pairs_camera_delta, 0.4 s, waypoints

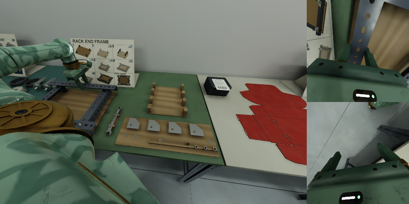R 487 329 17, 1 70 71, -74 -48 47, 110. L -420 -100 627, 0 69 72, -12 72 -69, 40. Base. Head 42 46. Camera 449, 0 -70 -72

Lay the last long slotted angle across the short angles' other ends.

R: position x=+0 y=+0 z=+0 | L: position x=+1 y=+5 z=+5 rotation rx=+0.5 ry=-0.4 rz=+0.4 grip=-39 | base forward=+0 left=+0 turn_left=+0.0 | head pan=-0.2 tilt=+0.0
